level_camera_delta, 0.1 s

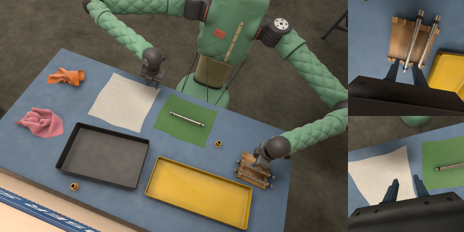R -24 946 648, 0 100 0, 94 0 -34, 40. L 486 992 275, -1 100 0, -39 0 -92, 35. Base. Camera 1089, 8 89 45, 100 -9 0

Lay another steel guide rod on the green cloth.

R500500500500500500500 L524523480500500500500 B500500500
